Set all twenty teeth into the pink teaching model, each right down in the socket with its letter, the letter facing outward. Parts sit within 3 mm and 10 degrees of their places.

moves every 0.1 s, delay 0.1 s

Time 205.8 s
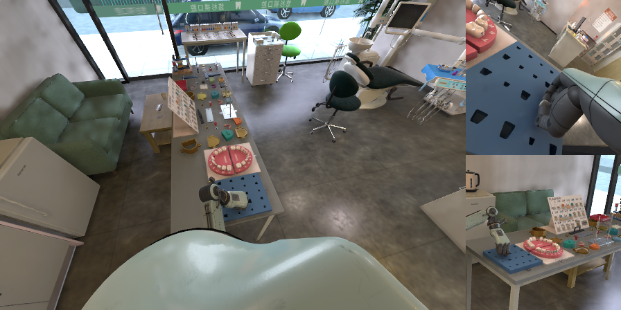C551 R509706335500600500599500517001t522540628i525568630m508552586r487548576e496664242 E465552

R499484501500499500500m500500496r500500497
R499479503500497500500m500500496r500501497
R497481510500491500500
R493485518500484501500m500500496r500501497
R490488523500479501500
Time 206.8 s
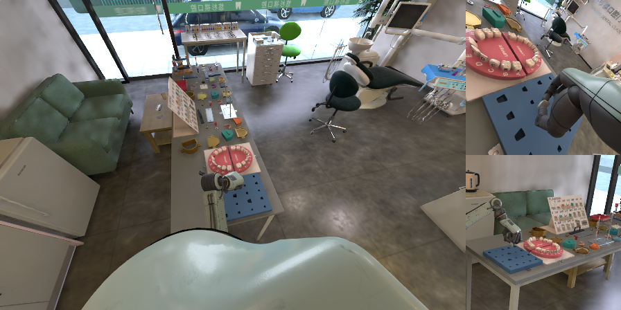C551 R501692354498600498570503571001t523540628i525568630m508553576r487550568e495664250 E465552

R485495536500468502500
R485496537500468502500
R484496536500468501500
R484497536500468501500
R484498536499468501500
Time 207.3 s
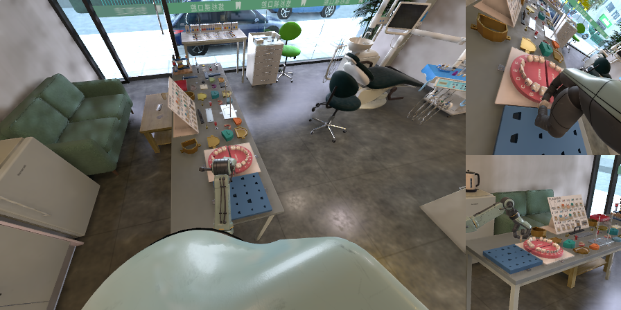C551 R492690374499600494516506598001t523540628i525568630m508554576r487552567e495662265 E465552

R484498536499468501500
R483498536499468501500
R483498536499468501500
R483499535499469501500
R484500532499471501500
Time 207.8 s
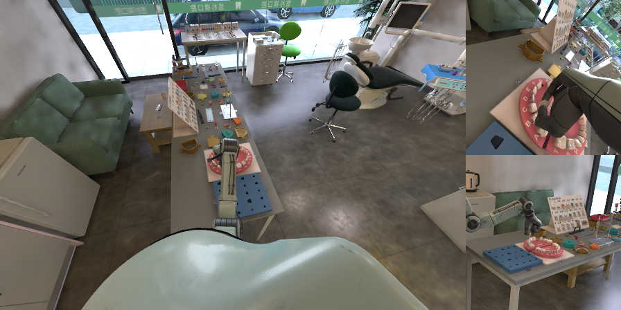C551 R484689394503600491456509589001t523540628i525568630m508554576r487552567e497654289 E465552

R485500529499474501500
R486501526499476500500
R487502524499478500500
R488502522500480500500
R490502519500483500500
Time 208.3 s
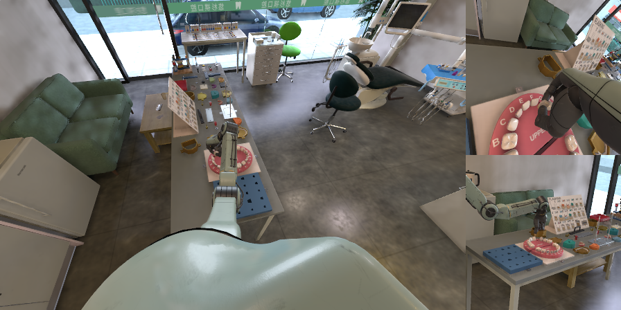C551 R477689408507599491422511562001t523540628i525568630m508554576r487552567e497638313 E465552

R491504516500485500500
R494508511500489500500
R497514505500494500500
R499515502
R499513501
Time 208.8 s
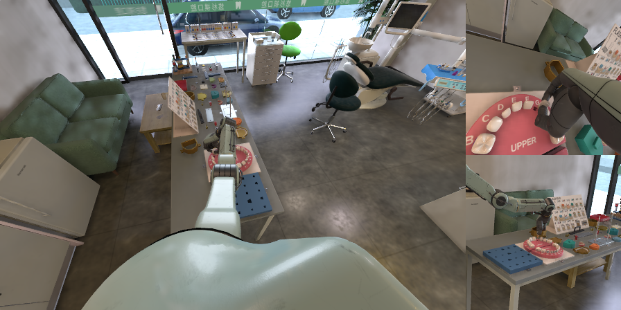C551 R473694416510599492410512541001t523540628i525568630m508554576r487552567e496623327 E465552

R500507500
hold
R500500500
hold
hold
R500502500
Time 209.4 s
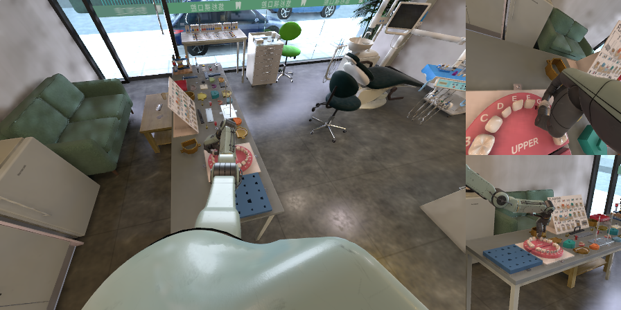C551 R473697416509599492410512541001t523540628i525568630m508554576r487552567e496622328 E465552

R499504499499500499500
R499506499t501506498i501496499
R499507500
R500508500
R500508500
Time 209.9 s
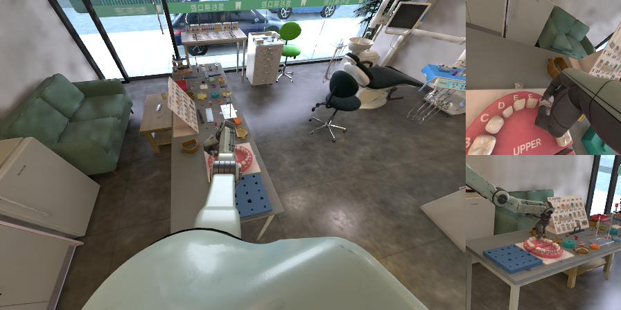C551 R473700416510599491410513541001t523540629i525568631m508554576r487552567e496620329 E465552

R500509500
R500509500
R500509500
R500509500
R500508499
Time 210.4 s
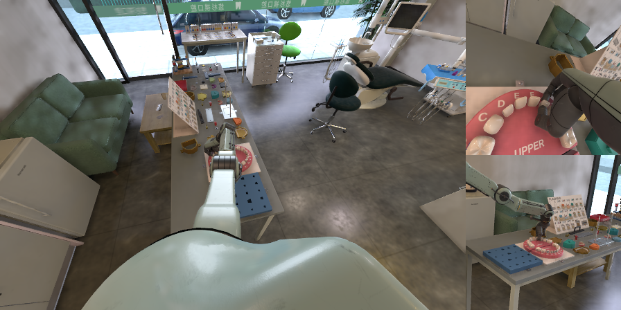C551 R473704416510599492410513541001t523540629i526567630m508554576r487552567e496616332 E465552

hold
hold
R501505499t500504498i499499500
R501502499t500501499i500500501
Rt500499500i500501500
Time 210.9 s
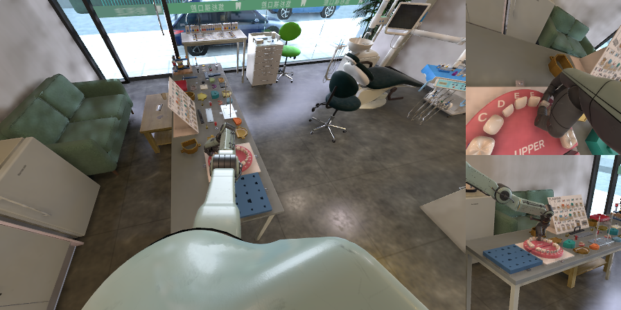C551 R472704416510599492409512541002t523539629i525567629m508554576r487552567e496615333 E465552

R500501500
R500494499t500499500i500502500
R500486499t500499500
R501478499t500496500i499506501m500499502r500499502
R501472498500501500500t500493502i499510501m500499507r500498506
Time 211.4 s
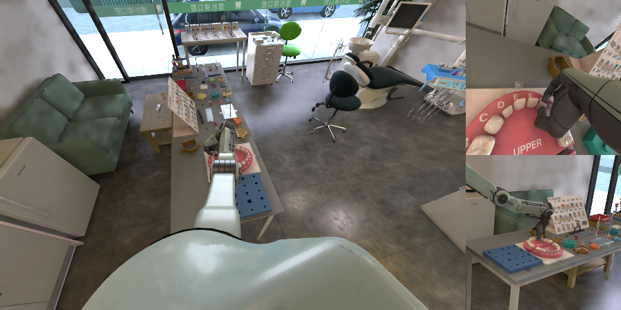C551 R473700416510599492410513541004t523538629i525569629m508554576r487552568e496620329 E465552

R503471494500503500500t500491502i498512501
R506473490499503500500t499490501i498512500m500500507r500499506
R508474486499504500500t499490501i498512500m499500507r500499506
R510472484500505500500t498492502i498510502m499499506r500498505
R512472481499506500500t499496500r500499504
